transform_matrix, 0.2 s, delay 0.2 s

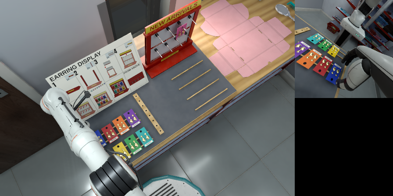R 601 88 70, 0 0 -100, -100 -1 0, 70, tips 21 21 177, 33 112 178, 9 112 178, -14 57 94, -30 55 85. Base. Camera 309 -17 1096, 30 -20 -93, -56 -83 0
matrix: 0.009 -1.000 -0.005 0.601 -1.000 -0.009 0.003 0.088 -0.003 0.005 -1.000 0.070; gripper: 0.070; thumb: 0.021 0.021 0.177; index: 0.033 0.112 0.178; middle: 0.009 0.112 0.178; ring: -0.014 0.057 0.094; little: -0.030 0.055 0.085
base: 0.000 0.000 0.000

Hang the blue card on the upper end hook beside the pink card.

matrix: 0.010 -1.000 -0.005 0.601 -1.000 -0.010 0.003 0.087 -0.003 0.005 -1.000 0.041; thumb: 0.022 0.020 0.177; little: -0.029 0.055 0.085
